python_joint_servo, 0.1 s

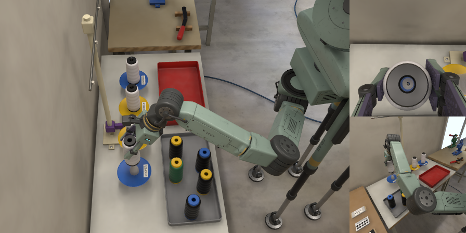R joints -62 109 69 83 84 83 -21, 847 139 259, 51 -5 -86, -10 -99 0, 50. Torso joints 538. Camera 831 742 1249, -12 -57 -81, -98 18 2
arm.servo_j([-1.077, 1.902, 1.206, 1.454, 1.464, 1.447, -0.371])
arm.gripper.move(0.050)
torso.move(0.538)

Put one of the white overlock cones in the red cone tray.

arm.servo_j([-1.019, 1.947, 1.131, 1.339, 1.461, 1.547, -0.334])
arm.gripper.move(0.041)
